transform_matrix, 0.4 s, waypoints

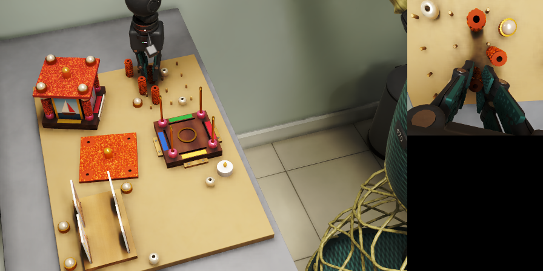R 712 -409 65, 0 0 -100, 99 -17 0, 16. Camera 691 693 1077, -7 -64 -76, -99 11 0
matrix: 0.168 0.986 -0.004 0.712 0.986 -0.168 0.003 -0.409 0.003 -0.004 -1.000 0.065; gripper: 0.016

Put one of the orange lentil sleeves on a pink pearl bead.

matrix: 0.168 0.986 -0.004 0.712 0.986 -0.168 0.002 -0.409 0.002 -0.004 -1.000 0.067; gripper: 0.009
